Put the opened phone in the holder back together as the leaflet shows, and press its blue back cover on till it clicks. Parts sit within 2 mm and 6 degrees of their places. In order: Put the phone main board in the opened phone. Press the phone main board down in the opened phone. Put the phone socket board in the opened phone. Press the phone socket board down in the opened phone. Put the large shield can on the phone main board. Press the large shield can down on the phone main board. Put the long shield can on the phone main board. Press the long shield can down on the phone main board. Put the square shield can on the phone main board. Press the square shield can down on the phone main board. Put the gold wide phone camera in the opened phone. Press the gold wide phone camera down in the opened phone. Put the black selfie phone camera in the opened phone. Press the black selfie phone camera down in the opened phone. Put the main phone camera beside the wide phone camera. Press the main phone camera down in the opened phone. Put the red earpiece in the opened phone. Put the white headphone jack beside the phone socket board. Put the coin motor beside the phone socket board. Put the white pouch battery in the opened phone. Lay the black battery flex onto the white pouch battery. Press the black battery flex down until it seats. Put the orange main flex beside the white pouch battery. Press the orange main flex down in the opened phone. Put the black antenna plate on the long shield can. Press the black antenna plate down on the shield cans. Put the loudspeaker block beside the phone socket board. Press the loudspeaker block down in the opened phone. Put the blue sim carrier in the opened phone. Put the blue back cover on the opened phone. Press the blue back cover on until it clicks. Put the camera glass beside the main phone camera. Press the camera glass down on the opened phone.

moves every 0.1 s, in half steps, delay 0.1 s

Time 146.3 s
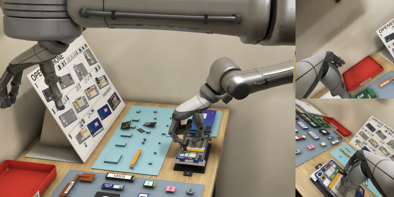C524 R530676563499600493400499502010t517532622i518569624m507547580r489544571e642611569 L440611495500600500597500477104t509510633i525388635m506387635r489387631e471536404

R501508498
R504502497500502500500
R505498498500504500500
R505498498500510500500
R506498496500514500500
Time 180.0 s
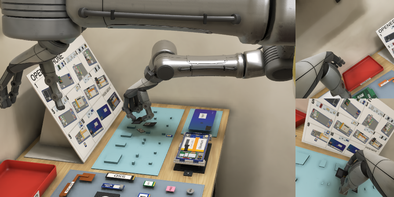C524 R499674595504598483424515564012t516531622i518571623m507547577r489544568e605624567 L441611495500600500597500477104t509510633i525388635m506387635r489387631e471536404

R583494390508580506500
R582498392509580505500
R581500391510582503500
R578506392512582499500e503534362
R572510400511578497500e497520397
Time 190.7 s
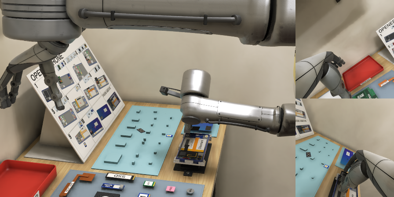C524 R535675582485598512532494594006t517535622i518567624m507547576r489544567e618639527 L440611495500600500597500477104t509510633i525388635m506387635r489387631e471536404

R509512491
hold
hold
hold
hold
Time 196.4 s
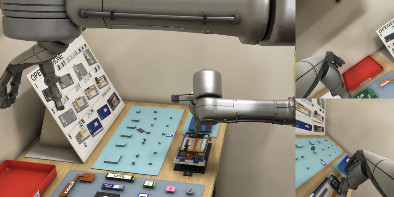C524 R536671587500599517504483599008t517533622i518568624m507547580r489543571e622635538 L440611495500600500597500477104t509510633i525388635m506387635r489387631e471536404

R427518546487524512500t500502500i500498500m499500501r500500501e400514516
R421544549485530512500t500507498i501493498m499500499r500500499e394510513
R443556536487526512500t499496502i499505503m500500502r500500501
R474552516492520512500
R496530503496510507500
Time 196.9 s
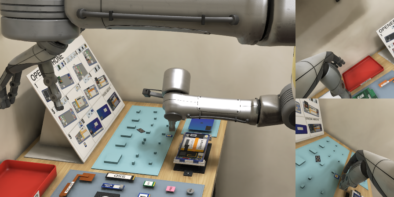C524 R520683596492600506527497596003t517537622i519565624m507547580r489543571e601638539 L440611495500600500597500477104t509510633i525388635m506387635r489387631e471536404

hold
hold
R501500498
R501502498
R501506498
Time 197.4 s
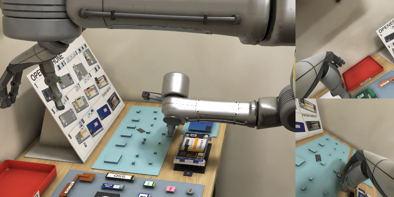C524 R520683596492599506527497596004t517536622i518566624m507547581r489543571e601638539 L440611495500600500597500477104t509510633i525388635m506387635r489387631e471536404

R503512499
R503514499
R501512498
R501510498
R501508498
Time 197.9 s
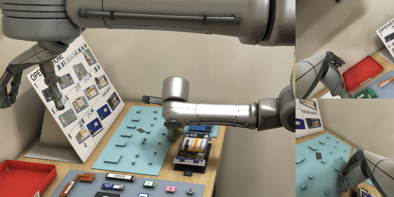C524 R521687597492600506527497596004t517536622i518566624m507547581r489543571e601638538 L440611495500600500597500477104t509510633i525388635m506387635r489387631e471536404

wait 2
Rt500501500i500499500
Rt501504500i501495500
hold
Rt501505500
Rt501504500i500495500
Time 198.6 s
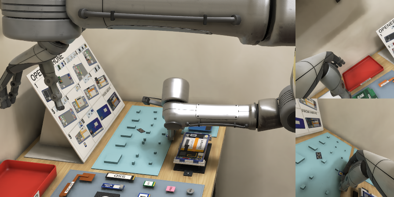C524 R521687597492599506527496596000t518539622i519563624m507547581r489543571e601638538 L440611495500600500597500477104t509510633i525388635m506387635r489387631e471536404

Rt500501500i500499500
Rt500503499i500497499m500500497r500500498
R502494496r500500497
R502486496t500504499i500496499m500500496r500500497
R501476498m500500497r500500497
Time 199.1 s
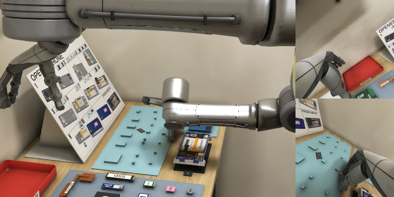C524 R521686597492599506527497596000t518539623i519563624m507547578r489543569e601638538 L440611495500600500597500477104t509510633i525388635m506387635r489387631e471536404

R501474498
R502482496i501496498m500501498r500501498
hold
hold
hold
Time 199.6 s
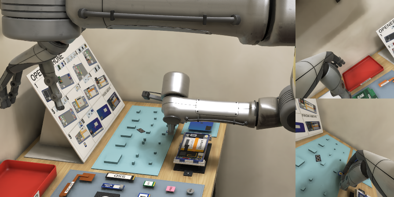C524 R521683597492599506527497596000t518539623i519562624m507548574r489544566e601638538 L440611495500600500597500477104t509510633i525388635m506387635r489387631e471536404

R508474488500502500500e503500504
R516452472501502503500e512502495
R533446445501504503500e528506472
R551454418501504503500e543508452
R561464403503504504500e554508438
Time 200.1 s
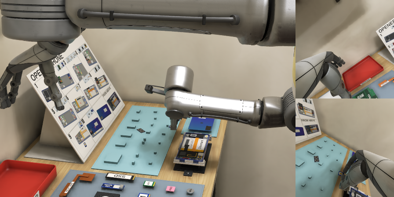C524 R525674589490599506529497596000t518539623i519562624m507548574r489544566e608639533 L440611495500600500597500477104t509510633i525388635m506387635r489387631e471536404

R564478398504504502500e558506431
R565490396502504501500e560500427
R565500396501504503500e562494426
R559510402501504503500e562490428
R554518413501504503500e555486436
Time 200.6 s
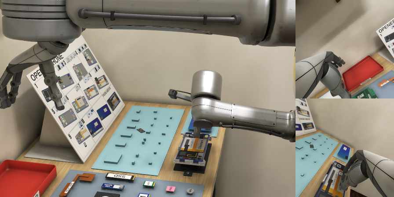C524 R541671562488599509532495594000t518539623i519562624m507548574r489544566e625638514 L440611495500600500597500477104t509510633i525388635m506387635r489387631e471537404

R540526435502504501500
R525530459
R511528483500502500500
R500522496
R496514500
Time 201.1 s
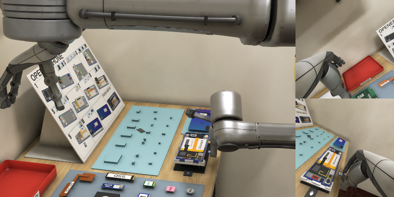C524 R548678551487599511535494594000t518539623i519562624m507548574r489544566e632636506 L440611495500600500597500477104t509510633i525388635m506387635r489387631e471537404

R496508500
hold
hold
hold
R500500500497500501500
R497498501496502500500
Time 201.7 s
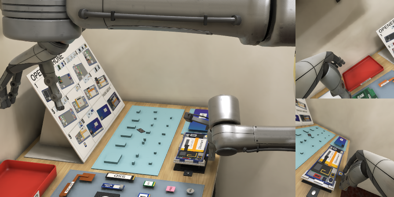C524 R547679551487599510535495594000t518539623i519562624m507548574r489544566e631636506 L440611495500600500597500477104t509510633i525388635m506387635r489387631e471537404

R496498500
hold
R498498499
hold
R500498500
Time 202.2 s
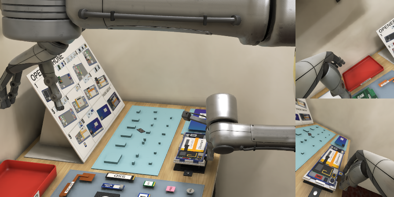C524 R546679551487599509536496593000t518539623i519562624m507548574r489544566e629637506 L440611495500600500597500477104t509510633i525388635m506387635r489387631e471537404

R500500500
hold
hold
hold
R498498499
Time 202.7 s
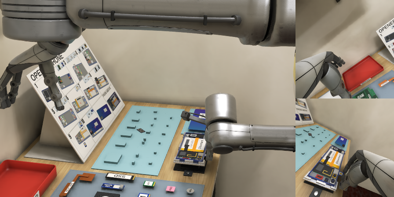C524 R546679551487599509536496593000t518539623i519562624m507548574r489544566e629637506 L440611495500600500597500477104t509510633i525388635m506387635r489387631e471537404

R496498500
R495498502500500504500
R496498500503500508500e503500508
R498498499504500509500e508498515
R498500499503500508500e510498521
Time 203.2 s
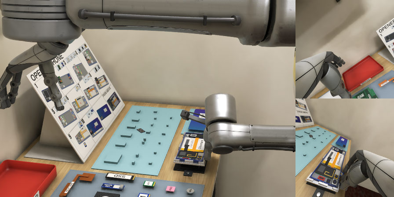C524 R544679551483598510536496593000t518539623i519562624m507548574r489544566e630637508 L440611495500600500597500477104t509510633i525388635m506387635r489387631e471537404

R498500499503500508500e509498522
R500498500504500506500t500503499i501497499e507498522
R500498500t500501500i500499500e503498515
Rt500499500i500501500
hold
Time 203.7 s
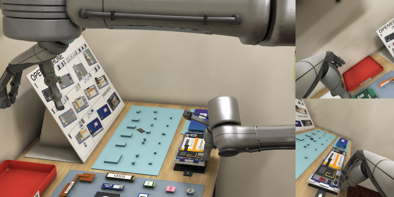C524 R543679552479597512536496593000t518539623i519563624m507548574r489544566e632636512 L440611495500600500597500477104t509510633i525388635m506387635r489387631e471536404

Rt500498500i500502500
hold
Rt499496500i499503500
Rt499495500
hold
hold
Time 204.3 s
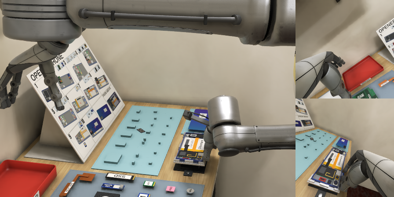C524 R543679552479597512536496593006t517535623i518566624m507548574r489544566e632636512 L440611495500600500597500477104t509510633i525388635m506387635r489387631e471536404

Rt499497500i500501500
R506498496
R511498497
R514498498t500501500m500500502r500500502e512496508
R515500501499500502500t500502500m500499504r500499503e514496521
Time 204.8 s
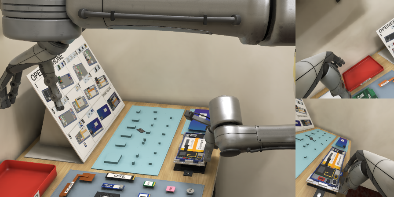C524 R545679551479597512536496593010t517532623i518567624m507548575r489544566e633636512 L440611495500600500597500477104t509510633i525388635m506387635r489387631e471536404

R514504507499498506500t500502500m500499504r500499504e520492531
R512508513500494509500t500502500m499500502e525488535
R507508517499494511500i500499499m499500502r500500502e525488531
R505508516497494510500
R499504511r500500501
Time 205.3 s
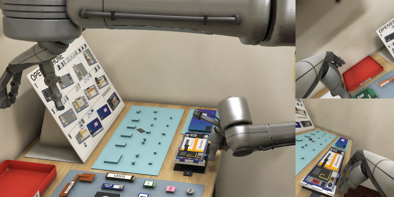C524 R547681555471595510532500595006t517534623i518567624m506547579r489544571e640633519 L440611495500600500597500477104t509510633i525388635m506387635r489387631e471537404

R493500505
R490498502
R491498500
R494498499
R496498500
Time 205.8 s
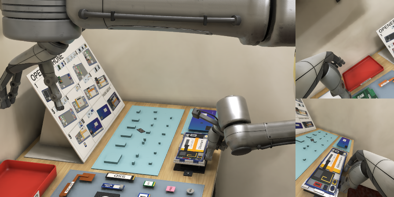C524 R545681556471595510532500595006t517534623i518567624m506546579r489543571e638633520 L440611495500600500597500477104t509510633i525388635m506387635r489387631e471537404

R496498500
hold
R498498499
hold
R504498497
R509498496t500500499
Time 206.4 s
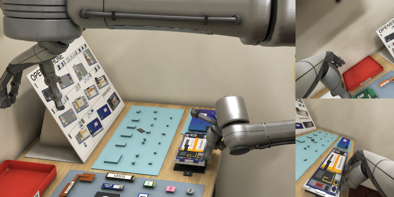C524 R544681556471595509532500595006t517534623i518567624m506546579r489543571e638634520 L440611495500600500597500477104t509510633i525388635m506387635r489387631e471537404

R513498496
R516498495
hold
Rt500500501
hold
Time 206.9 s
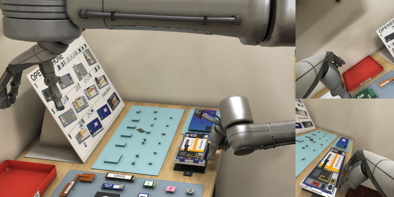C524 R547681555471595510532500595006t517534622i518567624m506546579r489543571e640633519 L440611495500600500597500477104t509510633i525388635m506387635r489387631e471537404

hold
R503490499t500498500i500502500
R503480499t499495500i499505500
R503474499t499492500i499508500e499500506
R502474501499496502500t498490500i498510500e502498514
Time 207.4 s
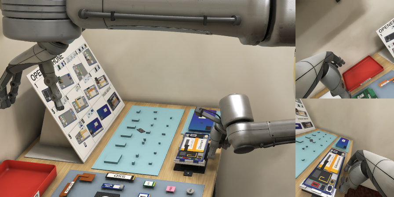C524 R547678555471595510532500595013t516530623i518572624m506547580r489543571e640633519 L440611495500600500597500477104t509510633i525388635m506387635r489387631e471537404

R502472523486480502500t498489500i498511500m500500501e519484546
R501472550473462500500t498489503i499511503e535466590
R500472583465440498500t498490506i500511507e543438648
R498476605463424492500t497489508i500509508e536408689
R497478615466418487500t498491506e513384702
